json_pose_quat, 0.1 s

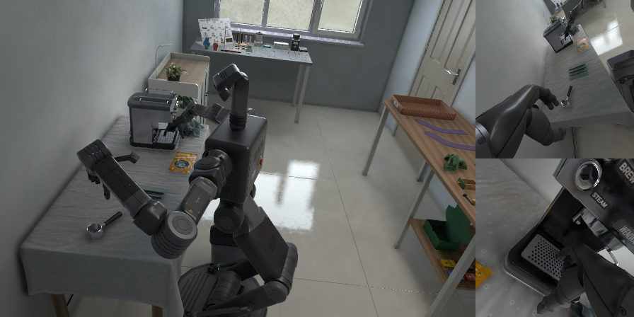R 555 -587 802, 8 3 -100, 95 31 9, 68, tips 15 -12 123, 15 99 126, 6 43 74, -10 40 66, -21 39 59. L 302 395 1147, 0 0 -100, -57 82 0, 45, tips 15 -17 124, 24 -76 125, 6 -77 126, -10 -40 66, -21 -39 60. Base. Camera -315 1174 1887, 21 -82 -53, -95 -30 10
{"right": {"position": [0.555, -0.587, 0.802], "rotation": [0.025, 0.586, 0.809, 0.035], "gripper": 0.068, "thumb": [0.015, -0.012, 0.123], "index": [0.015, 0.099, 0.126], "middle": [0.006, 0.043, 0.074], "ring": [-0.010, 0.040, 0.066], "little": [-0.021, 0.039, 0.059]}, "left": {"position": [0.302, 0.395, 1.147], "rotation": [0.000, 0.300, -0.954, 0.000], "gripper": 0.045, "thumb": [0.015, -0.017, 0.124], "index": [0.024, -0.076, 0.125], "middle": [0.006, -0.077, 0.126], "ring": [-0.010, -0.040, 0.066], "little": [-0.021, -0.039, 0.060]}, "base": [0.000, 0.000, 0.000]}

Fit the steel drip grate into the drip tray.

{"right": {"position": [0.552, -0.590, 0.798], "rotation": [0.019, 0.586, 0.810, 0.028], "gripper": 0.065, "index": [0.016, 0.092, 0.127], "middle": [0.006, 0.044, 0.073]}, "left": {"position": [0.302, 0.395, 1.145], "thumb": [0.015, -0.016, 0.124]}}
